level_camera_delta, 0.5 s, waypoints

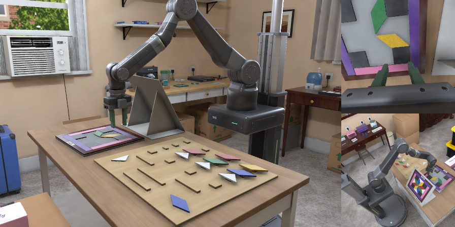R -221 349 1184, 0 100 0, 76 0 65, 45. Base. Camera 428, 0 25 97, 100 0 0

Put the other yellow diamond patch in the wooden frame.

R671493394500502500500 B500500500
